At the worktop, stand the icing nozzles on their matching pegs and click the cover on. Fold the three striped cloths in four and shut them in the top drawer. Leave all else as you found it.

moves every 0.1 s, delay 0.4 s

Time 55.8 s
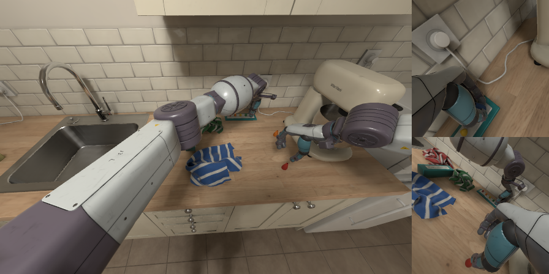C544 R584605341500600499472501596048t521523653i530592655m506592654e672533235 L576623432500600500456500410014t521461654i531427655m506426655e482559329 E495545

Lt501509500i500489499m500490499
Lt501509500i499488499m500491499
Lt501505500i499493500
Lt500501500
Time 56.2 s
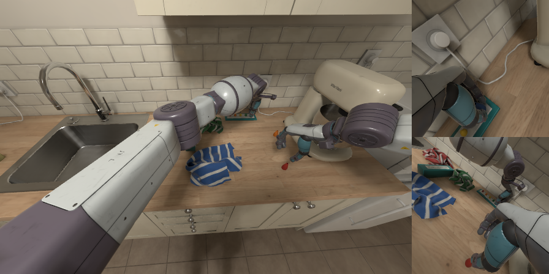C544 R584605341500600499472501596048t521523653i530592655m506592654e672533235 L576623432500600500456500410018t521462653i531425655m506423655e482559329 E495545

hold
Li500501500
Lm500501500
hold
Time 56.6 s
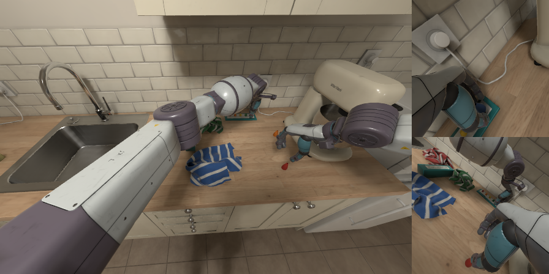C544 R584605341500600499472501596048t521523653i530592655m506592654e672533235 L576623432500600500456500410035t522470653i530415655m506415654e482559329 E495545

hold
L500495500
L500490500
L500485500
L500483500
L500483500
L500485500
L500488500e497491503
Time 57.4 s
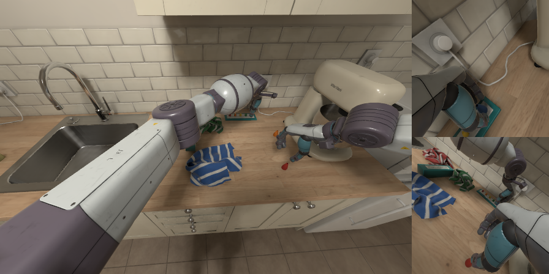C544 R584605341500600499472501596048t521523653i530592655m506592654e672533235 L576619432500600500456500410034t522470653i530415655m506415654e481557330 E495545

L499491500e497492502
L499496500
hold
hold
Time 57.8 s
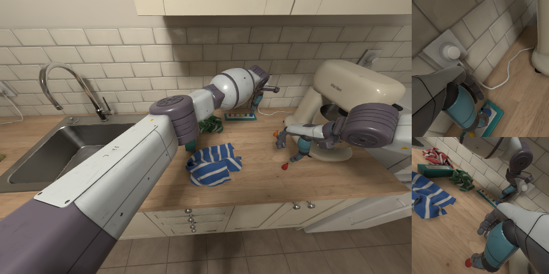C544 R584604341500600499472501596048t521523653i530592655m506592654e672533235 L577612432500600500456500410034t522470653i530415655m506415654e480554331 E495545

L500500500
L498499500t500502500i500498500m500498500
L490496497t500505500i500495500m500495500e482495505
L480493492500499500500e465490510
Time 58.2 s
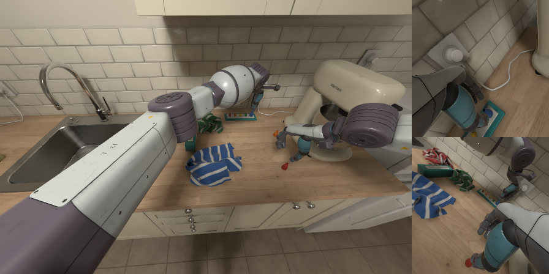C544 R584605341500600499472501596048t521523653i530592655m506592654e672533235 L576612432500600500456500410034t522470653i530415655m506415654e480553331 E495545

L468489488500498500500e449489511
L460487485499497500500e443492508
L457486484499497499500e442500505
L457487485499497499500
